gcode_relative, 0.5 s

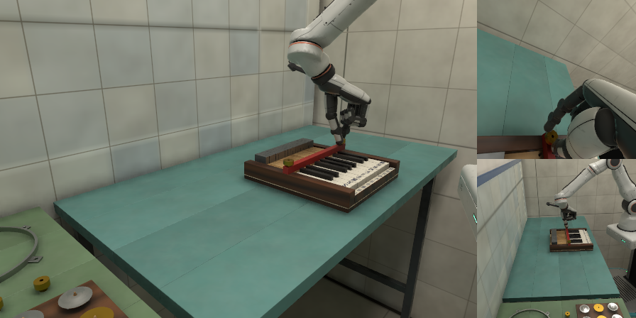R 469 -259 93, -2 -4 -100, -76 -65 4, 0, tips 6 52 177, 36 77 178, 10 63 98, -14 59 89, -30 58 80. Base. Camera 346 758 350, 39 -86 -31, -91 -41 -1

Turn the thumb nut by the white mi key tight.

G91 G1 X0.0 Y0.0 Z0.0 A0.0 B0.0 C0.0 S0.1
M100 (thumb) 6.5 0.4 -3.5
M100 (index) -6.0 1.9 -2.0
